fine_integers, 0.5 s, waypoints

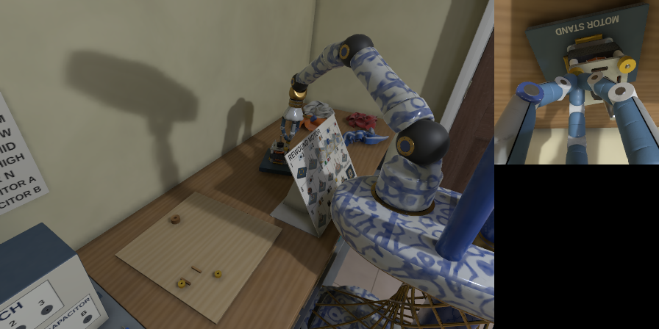R 559 -287 125, 6 12 -99, 35 93 13, 0, tips 0 -7 147, 7 4 147, -6 4 147. Base. Camera 65 734 681, 49 -69 -53, -82 -58 0
55938,-28729,12478,5645,30465,1928,0,0,-682,14694,656,422,14748,-637,417,14741,0,0,0

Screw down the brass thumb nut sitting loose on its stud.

55937,-28716,12353,-10149,28727,1389,0,0,-280,14496,136,111,14453,-37,118,14441,1,-11,0
